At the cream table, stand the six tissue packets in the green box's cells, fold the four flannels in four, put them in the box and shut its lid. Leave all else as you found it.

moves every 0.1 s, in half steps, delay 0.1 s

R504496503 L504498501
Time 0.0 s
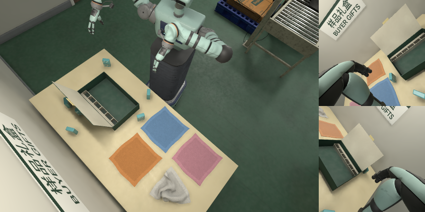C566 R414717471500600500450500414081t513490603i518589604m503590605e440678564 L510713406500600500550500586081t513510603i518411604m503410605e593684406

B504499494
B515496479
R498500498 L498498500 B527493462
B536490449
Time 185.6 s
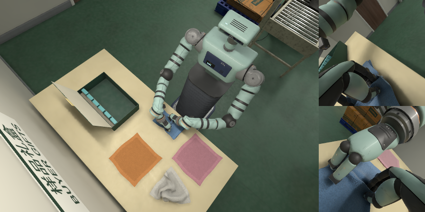C566 R531812343500600500573500432005t515533603i519550604m504552605e528770427 L543812357500600500574500432005t513468603i519452604m504450604e631774347

Lt504476489
hold
Ri499484493 Lm500508497
Rt502523489m501490496
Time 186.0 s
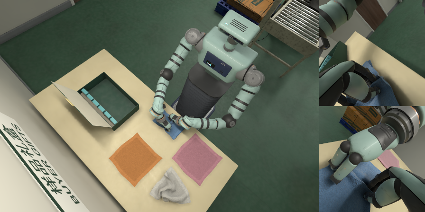C566 R531812343500600500573500432005t514533603i518550605m504551605e528770428 L543812357500600500574500432004t514468603i520453604m504450604e631774347

L502504500m500508497
R500500502 L502500500
R499494504m500489496 L502494500
R499488504 L502488500
R500484502 L504484503t502475488i496516493m500508496
R502480502i498483493 L504480503
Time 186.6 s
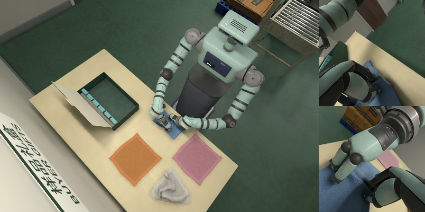C566 R531811343500600500573500432004t515533603i518550605m504550605e528770428 L543811357500600500574500432004t514468603i520453605m504451605e631773346

R502478502t501523489 L502478502m500508497
R500474502 L502476502i493513494
R499472504 L504472503t502473487m501508497
R501468504t502524488m500490495 L504466503t502473487
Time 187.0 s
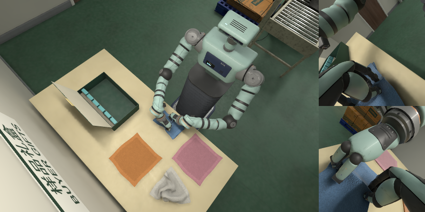C566 R531806343500600500573500432003t514533603i515549605m504549605e527769428 L544807357500600500574500432003t514469604i523455604m503452604e631772344

R502462502i501483492 L503464505i495515493
R502460502 L503462505
R502460502 L504462503
R502460502 L504462503t502473487
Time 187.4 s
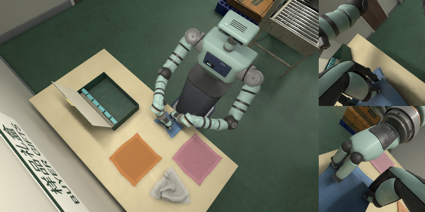C566 R531799344500600500573500432003t513533603i513549604m502549605e525767428 L544799357500600500574500432003t514469604i523455604m504452604e631768342

R500462502 L504462503
R502462502 L503462505
R502460502 L503462505
R499460504 L504462503
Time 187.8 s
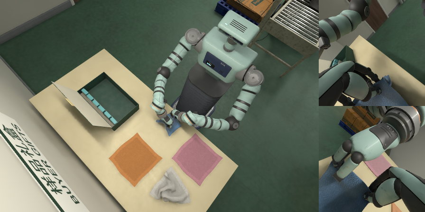C566 R532792344500600500573500432003t513533603i513549604m502549605e523764427 L544791357500600500574500432003t514469604i524456604m504452604e630764339

R499460504i503483493 L504462503
R502464502 L503466505
R502470502 L503470505
R502482502 L504480503
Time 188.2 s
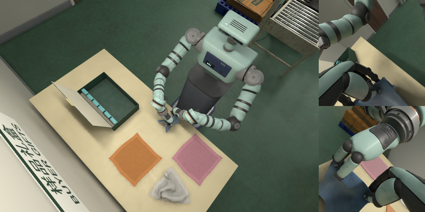C566 R532784344500600501573500432003t513533603i513549605m502549605e521761427 L545784357500600500574500432003t514469604i524456604m504452604e630760337

R500492502500500502500
hold
hold
hold
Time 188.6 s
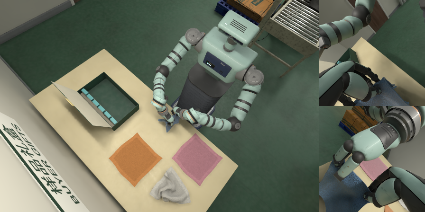C566 R532782344499600500573501432003t514533603i514549605m502549605e520760427 L545782357500600500574500432003t514469604i524456604m504452604e630759336

hold
hold
hold
hold
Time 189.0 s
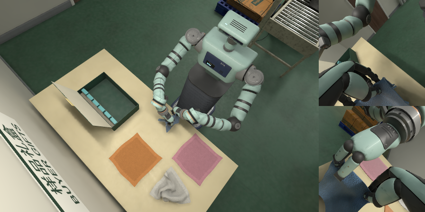C566 R532782344499600500573501432003t514533603i514549605m502549605e520760427 L545782357500600500574500432003t514469604i524456604m504452604e630759336

hold
hold
hold
hold
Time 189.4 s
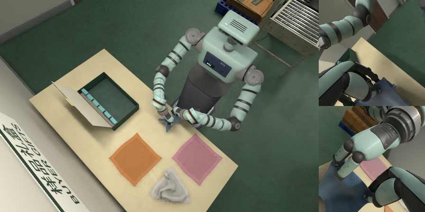C566 R532782344499600500573501432003t514533603i514549605m502549605e520760427 L545782357500600500574500432003t514469604i524456604m504452604e630759336

hold
hold
hold
hold
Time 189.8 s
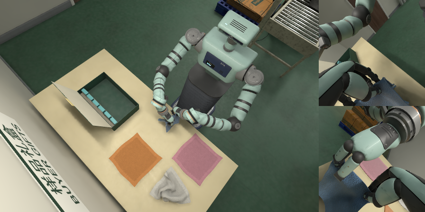C566 R532782344499600500573501432003t514533603i514549605m502549605e520760427 L545782357500600500574500432003t514469604i524456604m504452604e630759336

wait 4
R490496512 L491498515
R479494525 L481496527
R471492533 L473494534
R467492536 L468494539e464502520
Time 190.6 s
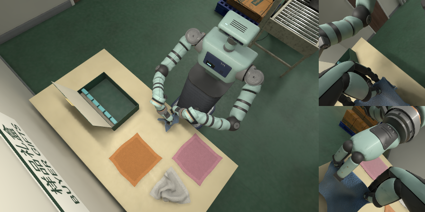C566 R530782346499600500573501432003t514533603i514549605m502549605e519761429 L543782360500600500574500432003t514469604i524456604m504452604e627758337

R466494538 L468494539e461502523
R466494538 L468494539
R466492538 L468494539
R468494539 L468494539
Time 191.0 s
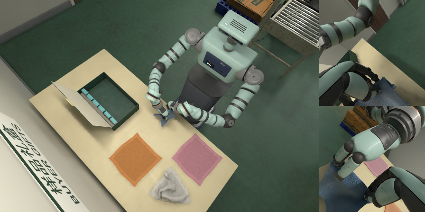C566 R522781354499600500573501432003t514533603i514549605m502549605e514762436 L535781368500600500574500432003t514469604i524456604m504452604e620758342

R469494537 L468494539
R467494534e488504522 L469496537
R467496534 L469498535
R469498533 L471498535
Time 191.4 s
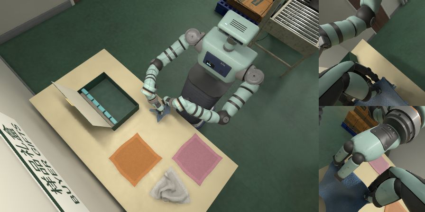C566 R515780362499600500573501432003t514533603i514549605m502549605e510763442 L528780376501600500574500432002t514469604i524456604m504452604e612756346

R469500533 L471498535
R470498531 L469500533
R470498531 L469500533
R467500532500500500500 L471500533
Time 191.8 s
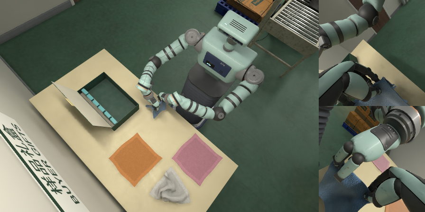C566 R508781369499600500573501432003t514533603i514549605m502549605e507763448 L521781383501600500574500432002t514469604i524456604m504452604e605755352

R469500533 L472500531
R470498531 L469500533
R470498531 L471500533
R470500531 L472500531
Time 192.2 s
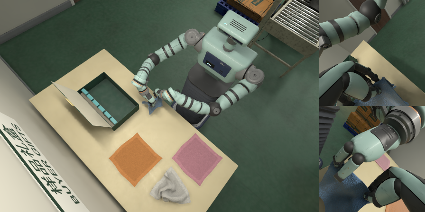C566 R500781377500600500573500432003t514533603i514549605m502549605e504762456 L513782391501600500573499432002t514469604i524456604m504452604e597752360

R475500526 L476500528
R482502519502500502500e499502504 L484502521502500502500e483482517
R497506506503500505500 L497506507503500505500e498494500
R512510492505500505500 L511510494505500507500
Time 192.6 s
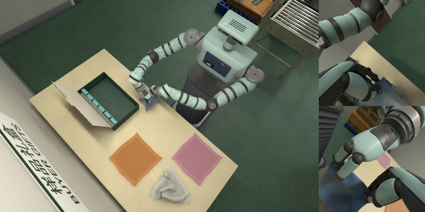C566 R495782382499600500573501432003t514533603i514549605m502549605e503763458 L508783396500600501574500432002t514469604i524456604m504452604e595749363

R517510487507500505500 L519512487505500507500
R519510485505500507500 L521512488505500505500
R517510487505500507500 L519512487507500505500m500509496
R517510487505500505500 L519512487505502505500
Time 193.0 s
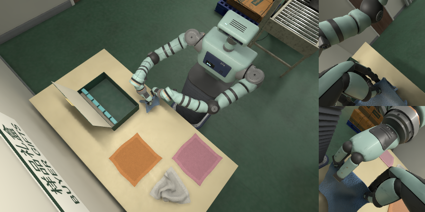C566 R497785380495600504573506432003t514533603i514549605m502548605e504763456 L510785393496600504574505433002t514469604i524456604m504452604e598753360

R519508485503500505500 L521508486505500505500
R521506484503500505500 L523506484505500505500
R524504482505500505500 L523506484503500505500
R524504482505500507500 L523506484503500505500
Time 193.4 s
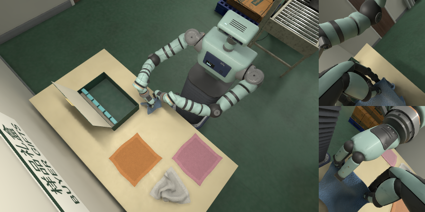C566 R501788377492599508573511432003t514533603i514549605m502548605e506764453 L514788390492599508573511433002t514469604i524456604m504452605e604759357

R522506482 L524506482505500505500
R519506483503500505500 L523506484505500505500
R521506484503500505500 L521508484504500503500
R522506482503500505500 L521508484504502503500
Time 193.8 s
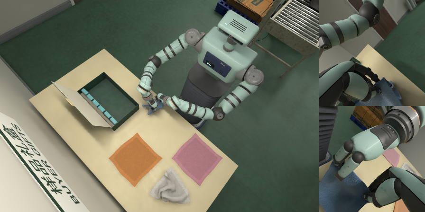C566 R506790372488599511572517433003t514533603i514549605m502548605e508764448 L519790386488599511573516433002t514469604i524456604m504452605e611764353

R522508482503500505500 L523508484503502505500
R522510482503502505500 L523510484505500505500
R521510484503502505500 L521510484
R521512484503500505500 L523512484504500503500
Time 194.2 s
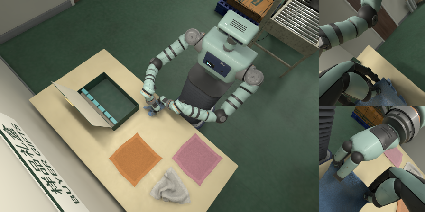C566 R509793369485598514572520433003t514533603i514549605m502548605e509764445 L522793382485598514572520433002t514469604i524456604m504452605e615767351

R521512484e521508475 L523514484
R521514484502500502500 L521516484502500502500
R521516484 L521516484502500502500
R522518482 L523516484502500502500
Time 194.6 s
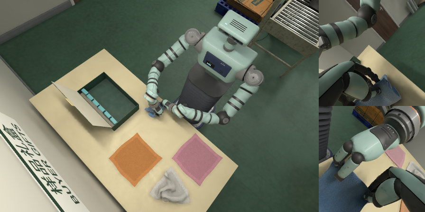C566 R513796365483597516571523434003t514533603i514549605m502548605e513766441 L526796378484597515572522434002t514469604i524456604m504452605e620770350

R519518483502500502500 L523518484
R521518484 L521518484502500500500
R521518484 L521518484
R521516484500500502500 L521518484
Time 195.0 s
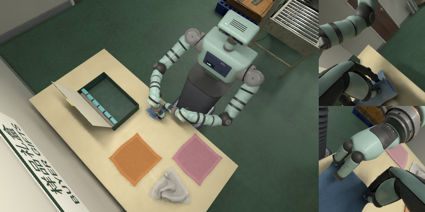C566 R518801361482597517571525434003t514533603i514549605m502548605e517767437 L531801374483597516571524434002t514469604i524456604m504452605e625773349

R519516483502500502500 L521518484502500502500
R519518483 L521518486
R519516485 L521516486
R519512485500500502500 L521514486
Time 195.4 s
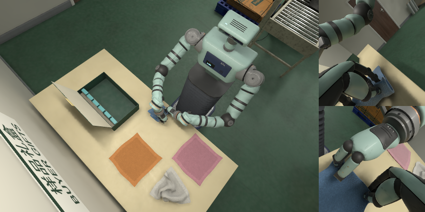C566 R522806357481597518571526434003t514533603i514549605m502548605e520768434 L535806370481597517571525435002t514469604i524456604m504452605e630776349

R517510487 L518512489
R514508490 L516508491
R512504492 L514506492500502500500
R510504492 L511504494
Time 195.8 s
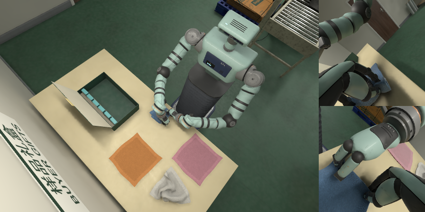C566 R525809354480596518571526434003t514533603i514549605m502548605e523768431 L539809367481597517571525435002t514469604i524456604m504452605e634777348

L507502497500500500500
R502498500
hold
hold
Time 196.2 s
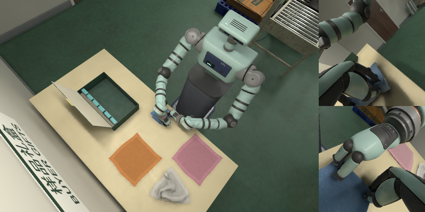C566 R527810353480596518571527434003t514533603i514549605m502548605e524768430 L540810366481597518571526434002t514469604i524456604m504452605e635778348

Rm502491496 L502498500
R502496500t501518492i503487495m501494497 L504496501t502479491i493510495m500506497
R502494498t500501499i503499499m501503500 L504496501t500496498i494498500m500497500
R504494499t498495501i502502500 L504496499t500502500i495495500m500498500
R507494497t497488501i502508500m500508500 L507494497t501509501i499490501m500492501
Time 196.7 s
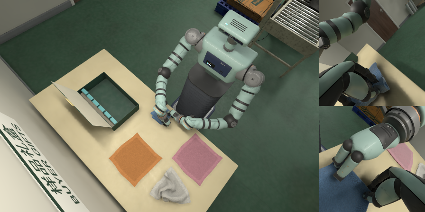C566 R527809352480596518571527434005t515532603i516550605m503550605e524768430 L540809366481597518571526434005t512469604i519453605m503451605e635778348

R507492495t497492501i502504501m500503500 L507492495t501505501i499495501m500497501
R509492496t498488500i502508500m500507500 L507490495t501510500i499490500m500491500
R509490496t499487500i500510500m500510500 L509490496t500511500i499490500m500490500
R507488497t500491500 L507488495t500510500i500490500m500490500
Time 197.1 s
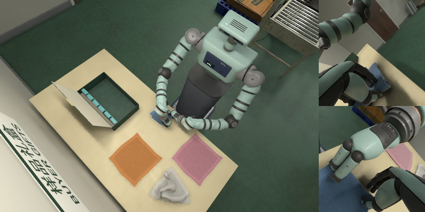C566 R528808351480596518571526434024t512521605i518557605m503557605e525767428 L542808364481597518571526434022t513478605i517444606m503444605e636777347

R506486499t501500500i499501500m500501500 L507486497t500501500i501500500m501500500
R507480497t501499500i500503500m500503500 L507482497t500502500i501498500m500498500
R509476496i500502500 L509476496
R509476496t500497500 L509474494t500504500i500496500m500496500
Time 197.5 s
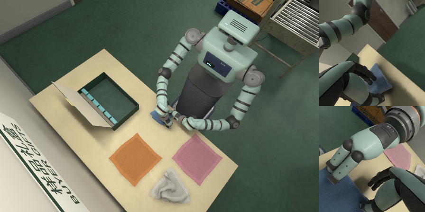C566 R530805349480596518571526434036t513515605i518564605m503564605e525766427 L543805363481597517571526434034t513484605i518437606m503437605e638776345

R507476495500502500500 L510476492500498500500m500497500
R499476496498508498500 L511476484498490498500
R491476496496514497500 L513476476499482496500
R482478497494522497500 L512478470497476493500
